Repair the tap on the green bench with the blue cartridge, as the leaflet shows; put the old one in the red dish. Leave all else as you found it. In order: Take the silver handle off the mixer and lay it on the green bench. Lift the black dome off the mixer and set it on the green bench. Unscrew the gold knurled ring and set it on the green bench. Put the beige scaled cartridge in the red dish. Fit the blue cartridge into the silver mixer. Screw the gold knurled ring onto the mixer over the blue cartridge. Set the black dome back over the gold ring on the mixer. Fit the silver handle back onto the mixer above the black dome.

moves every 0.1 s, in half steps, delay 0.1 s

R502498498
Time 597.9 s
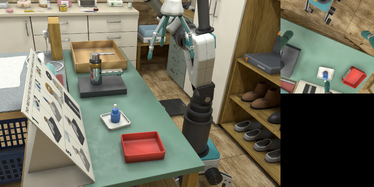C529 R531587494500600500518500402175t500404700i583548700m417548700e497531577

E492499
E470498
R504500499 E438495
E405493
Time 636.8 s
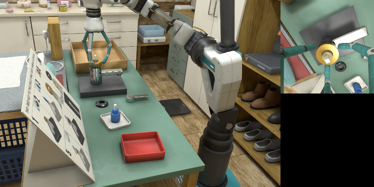C529 R455613521500600500563500422060t500463699i532518699m468519699e503556597

R504496499500640500500e513476498
R502498498500642500500
R502498498500642500500e515472497
R502498498500642500500
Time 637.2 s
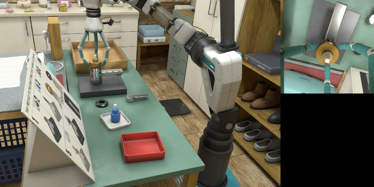C529 R455613521500600500484500401061t500463699i532518699m468519699e505552597

R502498498500640500500
R502496498500640500500
R503496496500642500500
R502498498500642500500e513476494
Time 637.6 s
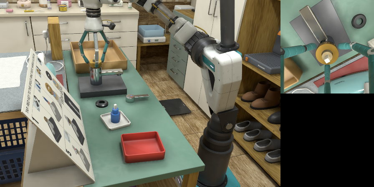C529 R455613521500600500417500445061t500463699i532518699m468519699e507548596

R502498498500642500500
R502496498500642502500
R504496499500640502500
R502498498500640500500
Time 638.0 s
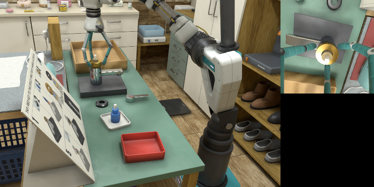C529 R455613521500600500403500525061t500463699i532518699m468519699e510543594

R504498499500642500500e503494496
R502496498500642500500
R502498498500634500500e496506501
R502496498500594500500
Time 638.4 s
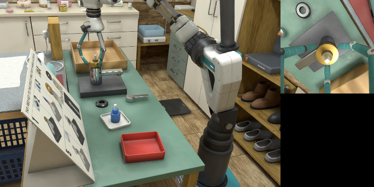C529 R455613521500600500452500588061t500463699i532518699m468519699e511541594

R502498498500550500500
R502498498
hold
hold
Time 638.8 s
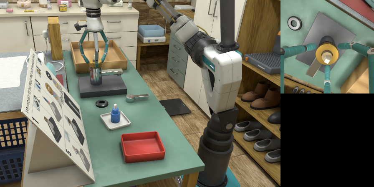C529 R455613521500600500473500596061t500463699i532518699m468519699e511541594

hold
Rt500505500i496498500m504497500
Rt500511500i491495500m509494500
Rt500504499i495497499m505497499
R502498498500492500500t500514496i482490495m518490495
R502498498500454500500t500527491i466481487m534481487
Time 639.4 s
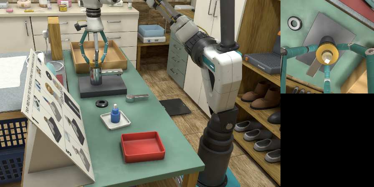C529 R455613521500600500472500596051t500468699i528516699m472516699e511541594

R502496498500410500500t500534488i459476482m542476482
R502496498500378500500t500532489
R502496500500364502500m542477482e479540512
R502494500500360502500
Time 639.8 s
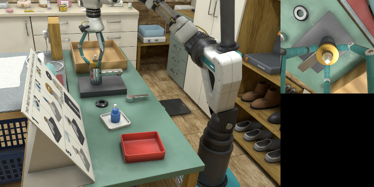C529 R455613521500600500429500570048t500471698i526516698m473515699e508547595

R502494500500360500500e484536511
R500494500500360500500
R500494498500358500500e485530505
R500494498500358500500
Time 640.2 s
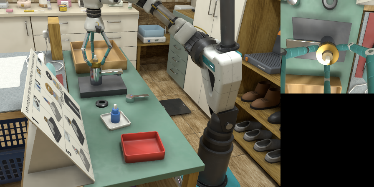C529 R455613521500600500400500495047t500471698i526515698m473515699e505552597

R500494498500358500500
R500494498500358500500e485530503
R500494498500358500500
R500494498502358500500e486526499
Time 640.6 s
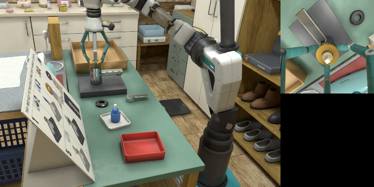C529 R455613521500600500437500423047t500471698i526515698m473515699e503557598

R501492496502360500500
R501492496500360500500e486524497
R501492496500358500500e490522500
R503492496500358500500
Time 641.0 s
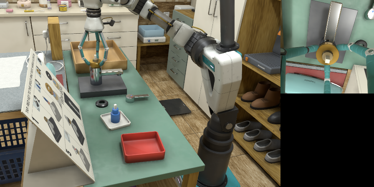C529 R455613521500600500514500401047t500471698i527515698m474515699e501561597

R503492496500358500500
R503492496500358500500e486526499
R503492496502358500500e494510497
R503492496502358502500
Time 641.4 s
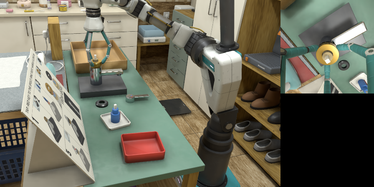C529 R455613521501600500583499444047t500471698i526515698m473515699e499565597

R505492497500358502500e498506502
R504498499500358500500t500530491i458476482m542477482e500500502
R502500498500366500500e504492503
R504494499500406500500
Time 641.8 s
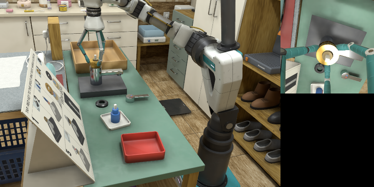C529 R455612521500600500597500524047t500471698i526515698m473516699e499564597

R504494499500450500500
R502498498
hold
hold
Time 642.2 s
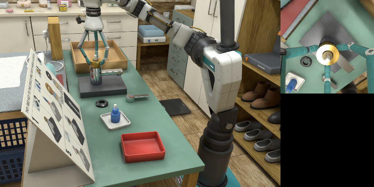C529 R455612521500600500585500553047t500471698i526515698m473516699e499564597

hold
hold
R502478498t500529491i460478483m541478483
R502460498t500527492i461479484m539479484
R504440499t500526493i463479485m538480485e510462490
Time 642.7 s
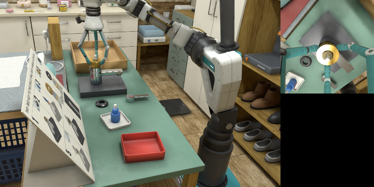C529 R455609521500600500585500553048t500471698i526516698m473516699e499563596

R507432495t500525493i464480486m537480485e515450486
R520438477t500524493m536480486e513450482
R539454454i465481486m536481486
R561480426502498500500
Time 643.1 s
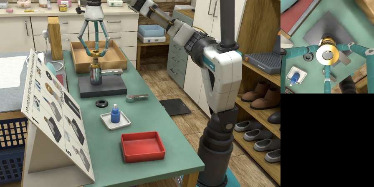C529 R457600518500600500585500553048t500471698i526516698m473516699e501554593

R577504404
R585526394500498500500e484484456
R585544394t500523494i465481487m535481486e482490456
R581562403e479498458
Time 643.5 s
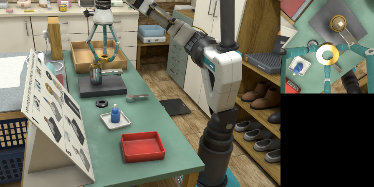C529 R470603501500600501584500554048t500471698i526516698m473516699e499551585

R573578412500498500500e473512458
R563594424e470522462
R552606439498498500500e465542469
R539618454498498500500
